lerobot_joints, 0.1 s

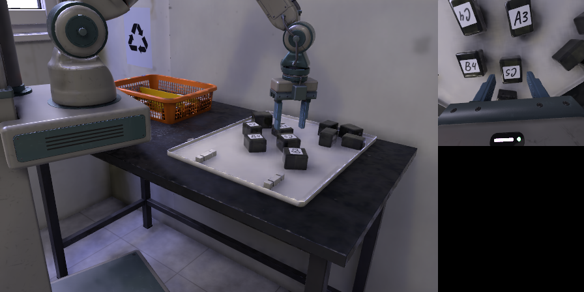R joints 5 47 -30 103 35 40 57, 518 -239 79, 0 0 -100, 92 -39 0, 59. Torso joints 522. Base. Camera -158 -853 379, 54 75 -38, 82 -58 3
{"j1.pos": 5.3, "j2.pos": 46.7, "j3.pos": -30.5, "j4.pos": 102.6, "j5.pos": 35.2, "j6.pos": 40.5, "j7.pos": 57.5, "grip.pos": 54, "t1.pos": 521.6, "forward.pos": 0.0, "left.pos": 0.0, "turn_left.pos": 0.0}

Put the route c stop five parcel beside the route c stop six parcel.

{"j1.pos": 5.9, "j2.pos": 49.3, "j3.pos": -29.5, "j4.pos": 101.6, "j5.pos": 36.3, "j6.pos": 38.7, "j7.pos": 57.5, "grip.pos": 54, "t1.pos": 521.5, "forward.pos": 0.0, "left.pos": 0.0, "turn_left.pos": 0.0}
